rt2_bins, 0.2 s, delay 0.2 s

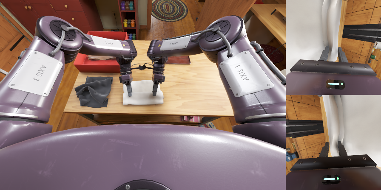R 403 -70 48, -70 14 -70, 70 0 -71, 29. L 400 76 48, -70 -15 -70, -71 0 71, 30. Base. Head 0 63. Camera 100 0 604, 46 0 -89, 0 -100 0

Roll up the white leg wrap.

0 128 128 128 128 128 128 186 128 128 128 128 128 128 186 128 128 128 128 128
